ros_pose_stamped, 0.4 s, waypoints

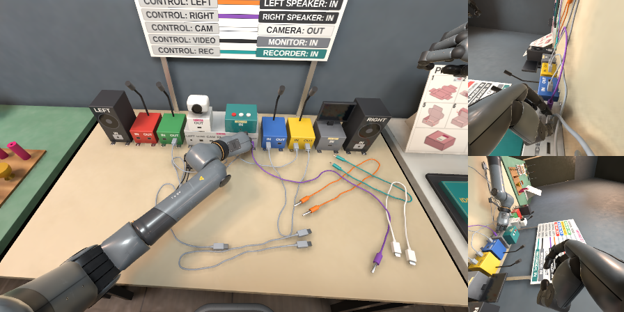R 524 -395 395, 72 -2 -69, 27 93 26, 9, tips 17 28 108, 25 64 109, 6 44 75, -13 40 67. L 655 -30 38, 77 -9 -64, -16 93 -32, 1, tips 12 -33 123, 24 -55 124, 6 -45 63, -14 -43 56. Base. Head 0 50. Camera 121 1 600, 64 0 -76, 0 -100 0
right_pose: {position: {x: 0.5242, y: -0.3949, z: 0.3950}, orientation: {x: 0.181, y: 0.901, z: 0.068, w: 0.389}}
right_gripper: {position: 0.0091}
right_thumb: {thumb_x: 0.0171, thumb_y: 0.0281, thumb_z: 0.1081}
right_index: {index_x: 0.0255, index_y: 0.0636, index_z: 0.1089}
right_middle: {middle_x: 0.0056, middle_y: 0.0437, middle_z: 0.0749}
right_ring: {ring_x: -0.0131, ring_y: 0.0404, ring_z: 0.0666}
left_pose: {position: {x: 0.6549, y: -0.0297, z: 0.0376}, orientation: {x: -0.140, y: 0.894, z: -0.115, w: 0.410}}
left_gripper: {position: 0.0009}
left_thumb: {thumb_x: 0.0125, thumb_y: -0.0329, thumb_z: 0.1229}
left_index: {index_x: 0.0243, index_y: -0.0555, index_z: 0.1236}
left_middle: {middle_x: 0.0056, middle_y: -0.0450, middle_z: 0.0633}
left_ring: {ring_x: -0.0135, ring_y: -0.0426, ring_z: 0.0562}
base: {forward: 0.0000, left: 0.0000, turn_left: 0.000}
head: {pan: -0.001, tilt: 0.874}

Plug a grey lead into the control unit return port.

right_pose: {position: {x: 0.5289, y: -0.3956, z: 0.3924}, orientation: {x: 0.181, y: 0.902, z: 0.068, w: 0.387}}
right_gripper: {position: 0.0090}
right_thumb: {thumb_x: 0.0172, thumb_y: 0.0281, thumb_z: 0.1081}
right_index: {index_x: 0.0249, index_y: 0.0637, index_z: 0.1089}
right_middle: {middle_x: 0.0056, middle_y: 0.0437, middle_z: 0.0750}
right_ring: {ring_x: -0.0133, ring_y: 0.0406, ring_z: 0.0660}
left_pose: {position: {x: 0.6615, y: -0.0300, z: 0.0374}, orientation: {x: -0.138, y: 0.893, z: -0.115, w: 0.412}}
left_gripper: {position: 0.0000}
left_thumb: {thumb_x: 0.0211, thumb_y: -0.0649, thumb_z: 0.1091}
left_index: {index_x: 0.0224, index_y: -0.0293, index_z: 0.1087}
left_middle: {middle_x: 0.0056, middle_y: -0.0448, middle_z: 0.0636}
left_ring: {ring_x: -0.0134, ring_y: -0.0422, ring_z: 0.0562}
base: {forward: 0.0001, left: 0.0000, turn_left: -0.001}
